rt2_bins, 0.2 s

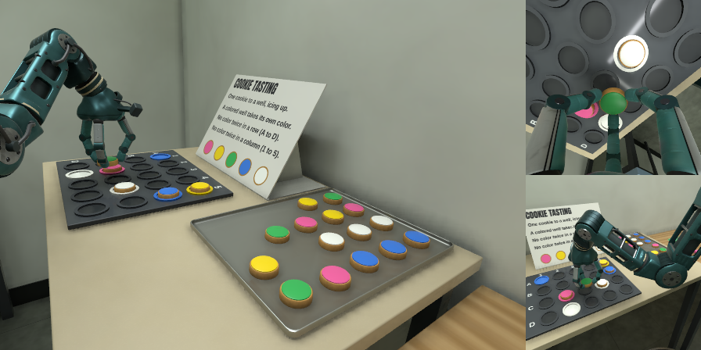R 376 249 72, 0 0 -100, -100 0 0, 40, tips 0 -28 152, 24 14 152, -24 14 152. Base. Camera 140 -502 296, 67 66 -33, 72 -70 5

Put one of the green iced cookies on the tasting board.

0 122 166 126 128 129 144 212 128 128 128 128 128 128 128 128 128 128 128 128
